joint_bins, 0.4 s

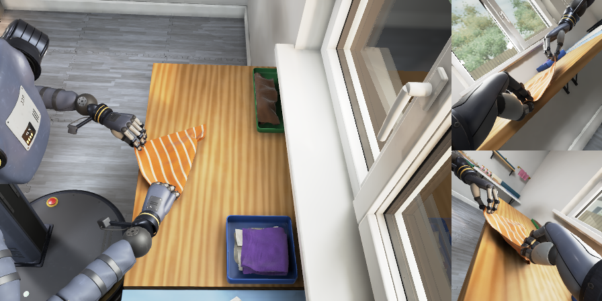R joints 54 59 -81 112 131 -21 -71, 449 -70 803, 14 53 -84, 22 81 54, 0, tips 18 49 123, 21 61 125, 4 49 125, -12 52 120, -28 52 109. L joints -42 15 -2 135 75 -20 -67, 351 130 768, 63 -36 -69, -60 35 -72, 0, tips 15 -39 124, 21 -53 125, 4 -54 125, -12 -49 122, -27 -52 109. Torso joints 591. Base. Camera 577 -668 1846, 4 59 -80, 100 0 5

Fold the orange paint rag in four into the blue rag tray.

126 129 130 130 128 131 126 0 128 128 128 128 128 128 128 128 128 128 128 128 128 128 128 130 126 131 129 121 121 137 0 128 128 128 128 129 127 128 128 128 128 128 128 128 129 128 128 128 128 128
